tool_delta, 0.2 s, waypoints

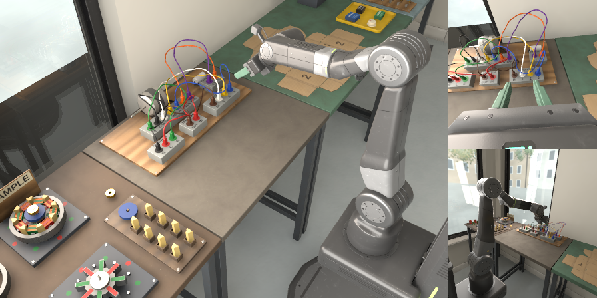R 39 813 1175, -57 70 42, 60 0 80, 44. Base. Camera 1839, -2 71 71, 100 3 0

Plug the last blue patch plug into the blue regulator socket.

R500474493500500500500 B500500500
